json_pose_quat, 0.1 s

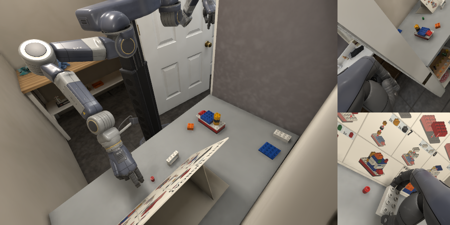R 326 -557 81, 1 -1 -100, 90 -43 1, 57, tips 15 11 124, 25 83 125, 7 84 125, -10 43 56, -22 41 51. L 282 300 349, 1 0 -100, -77 64 0, 0, tips 21 -44 80, 17 -48 125, 6 -43 75, -10 -41 66, -23 -38 59. Base. Camera 649 -700 651, -45 58 -67, 85 51 -13
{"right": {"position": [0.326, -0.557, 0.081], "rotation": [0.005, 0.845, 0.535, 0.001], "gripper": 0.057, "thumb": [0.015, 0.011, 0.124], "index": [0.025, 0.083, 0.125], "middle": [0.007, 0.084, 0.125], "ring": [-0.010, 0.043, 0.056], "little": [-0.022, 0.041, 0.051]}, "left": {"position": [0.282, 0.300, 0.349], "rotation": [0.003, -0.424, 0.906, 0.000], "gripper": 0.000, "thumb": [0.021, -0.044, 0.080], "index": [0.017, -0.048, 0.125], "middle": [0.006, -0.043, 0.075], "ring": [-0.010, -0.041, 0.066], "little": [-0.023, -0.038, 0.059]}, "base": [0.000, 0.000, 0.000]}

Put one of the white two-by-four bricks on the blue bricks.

{"right": {"position": [0.341, -0.508, 0.091], "rotation": [0.000, 0.811, 0.586, 0.003], "gripper": 0.042, "thumb": [0.018, 0.053, 0.112], "index": [0.023, 0.061, 0.122], "middle": [0.006, 0.061, 0.119], "ring": [-0.011, 0.042, 0.057], "little": [-0.021, 0.041, 0.051]}, "left": {"rotation": [0.003, -0.424, 0.906, -0.001], "thumb": [0.022, -0.045, 0.081], "ring": [-0.010, -0.040, 0.066]}}
